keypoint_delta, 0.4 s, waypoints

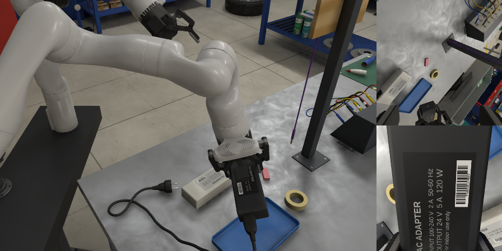R 132 571 563, 28 95 14, -96 29 -2, 64. L -12 406 867, 68 66 -32, 72 -68 12, 85. Camera 730, 0 61 79, 100 0 0

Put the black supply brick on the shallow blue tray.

R574554483457524459487493514 L500500500500500500500500500
